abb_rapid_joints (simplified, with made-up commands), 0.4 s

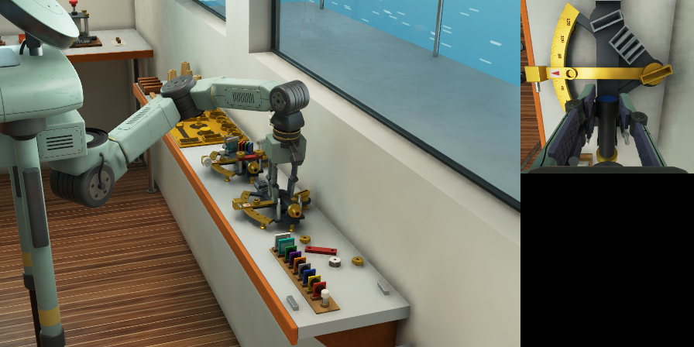R joints -34 108 76 101 72 106 25, 673 -132 73, 1 13 -99, 100 -9 0, 31. Torso joints 587. Base. Camera -29 -1547 776, 38 84 -38, 91 -41 1
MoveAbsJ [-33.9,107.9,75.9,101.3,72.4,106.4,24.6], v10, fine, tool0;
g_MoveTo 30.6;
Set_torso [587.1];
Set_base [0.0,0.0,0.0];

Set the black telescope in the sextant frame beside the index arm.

MoveAbsJ [-34.0,107.3,76.5,101.9,72.9,105.8,24.4], v30, fine, tool0;
g_MoveTo 22.8;
